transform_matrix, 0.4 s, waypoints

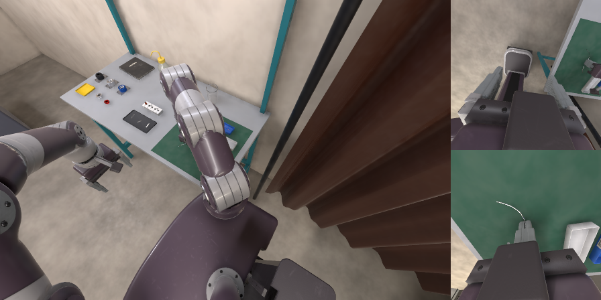R 400 -400 12, 0 0 -100, 3 -100 0, 1. L 409 -63 270, 0 0 -100, 0 -100 0, 94. Camera -22 -59 835, 27 -43 -86, -85 -53 0
right matrix: 0.999 0.032 -0.005 0.400 0.032 -0.999 -0.001 -0.400 -0.005 0.001 -1.000 0.012; gripper: 0.001
left matrix: 1.000 -0.001 -0.002 0.409 -0.001 -1.000 0.002 -0.063 -0.002 -0.002 -1.000 0.270; gripper: 0.094

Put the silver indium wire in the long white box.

right matrix: 0.999 0.033 -0.005 0.396 0.033 -0.999 -0.001 -0.406 -0.005 0.001 -1.000 0.074; gripper: 0.005
left matrix: 1.000 0.000 -0.001 0.409 0.000 -1.000 0.001 -0.062 -0.001 -0.001 -1.000 0.269
